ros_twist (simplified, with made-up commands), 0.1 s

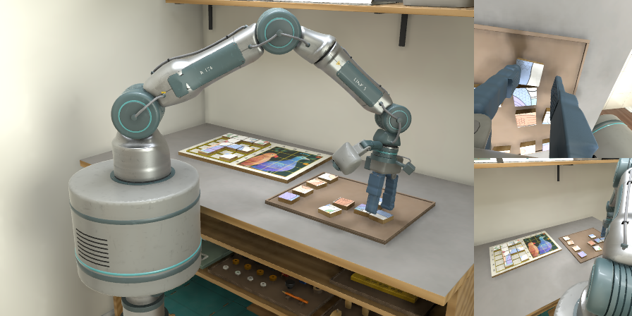R 355 -532 53, -20 6 -98, -93 30 21, 55. Base. Camera -933 -968 652, 78 53 -33, 56 -83 0

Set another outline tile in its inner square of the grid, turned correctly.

twist: {linear: {x: 0.042, y: -0.008, z: -0.009}, angular: {x: 0.00, y: 0.00, z: 0.00}}
gripper: {position: 0.055}
cmd_vel: {linear: {x: 0.000, y: 0.000}, angular: {z: 0.00}}
